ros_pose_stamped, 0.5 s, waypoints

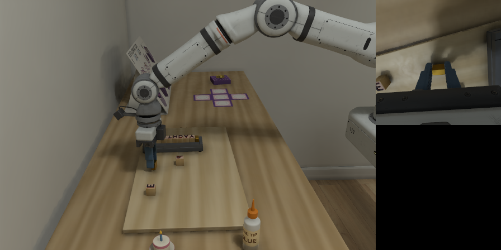R 764 -3 41, 0 0 -100, -16 -99 0, 23. Base. Camera 644 884 543, 1 -92 -40, -100 0 -2
pose: {position: {x: 0.7636, y: -0.0034, z: 0.0412}, orientation: {x: 0.997, y: -0.081, z: -0.001, w: 0.001}}
gripper: {position: 0.0230}
base: {forward: 0.0000, left: 0.0000, turn_left: 0.000}

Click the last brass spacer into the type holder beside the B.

pose: {position: {x: 0.7756, y: -0.0544, z: 0.0997}, orientation: {x: 0.999, y: -0.043, z: 0.000, w: 0.002}}
gripper: {position: 0.0140}
base: {forward: 0.0002, left: 0.0000, turn_left: 0.000}
